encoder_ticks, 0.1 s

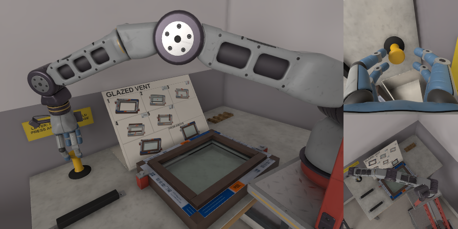R joints -53 63 45 -9 66 63, 766 611 98, 17 -2 -99, 98 -10 17, 58, tips 18 -38 146, 18 37 147, -18 37 147, -18 -36 146. Torso joints 445. Base. Camera 102 550 429, 83 -41 -37, -46 -89 -6
1440,2770,2562,1943,2804,2761,58,18,-38,146,18,37,147,-18,37,147,-18,-36,146,445,0,0,2048

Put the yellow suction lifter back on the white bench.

1432,2712,2603,1964,2833,2758,70,18,-43,146,18,43,147,-18,43,147,-18,-43,146,445,0,0,2048
